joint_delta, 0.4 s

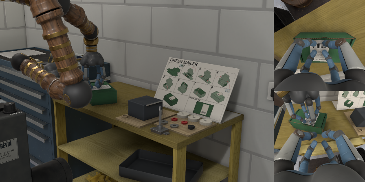R joints 62 22 -141 123 131 109 38, 447 -18 124, 82 -26 -50, -55 -56 -61, 30, tips 0 -25 178, 25 0 179, 0 25 179, -25 0 179. L joints -72 79 112 98 -74 -69 -109, 610 -7 88, 2 -1 -100, -20 98 -2, 35, tips 0 28 179, 27 0 179, 0 -27 179, -27 0 179. Torso joints 501. Base. Camera -746 -1324 573, 77 58 -27, 60 -80 0

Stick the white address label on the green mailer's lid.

R501500502499501498499501t500501500i499500499m500500500r500500500 L503490504488506504504500t500500500i500500500m500500500r500500500 B500500500
